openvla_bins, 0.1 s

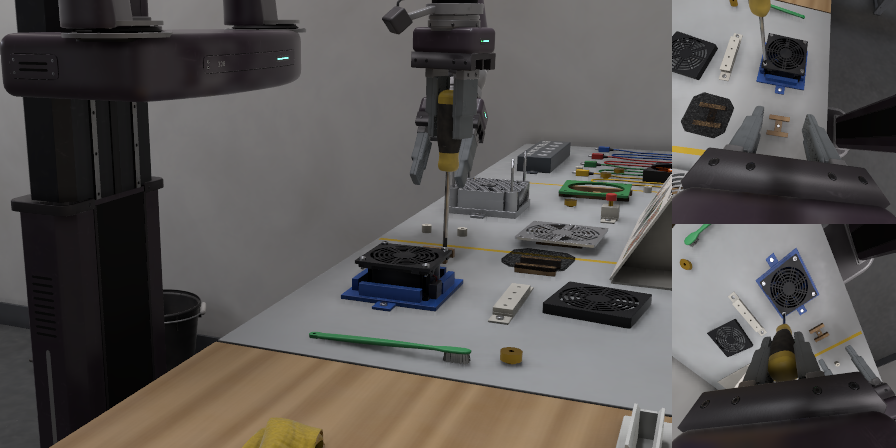R 144 -121 1095, -1 97 23, -69 -17 71, 30. L 148 -71 1257, -26 86 -43, -92 -8 39, 55. Base. Camera 1163, 0 -97 -23

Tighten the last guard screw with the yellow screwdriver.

127 128 128 128 172 139 0 128 128 128 128 128 128 150 128 128 128
